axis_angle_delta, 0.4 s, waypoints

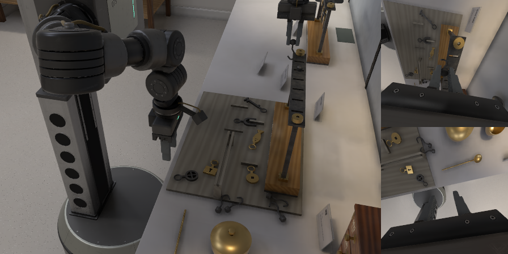R 367 -350 982, 0 0 -100, -1 -100 0, 42. L 648 122 1085, 6 -16 -98, 99 -10 7, 17. Base. Camera 578 -1038 1647, -17 75 -64, 97 23 1

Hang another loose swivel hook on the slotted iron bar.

right position: 0.0 -0.1 0.0
left position: -0.1 0.6 -0.1; rotation: -0.28 0.11 0.95 21.7; gripper: 1.5
base: 0.0 0.0 0.0
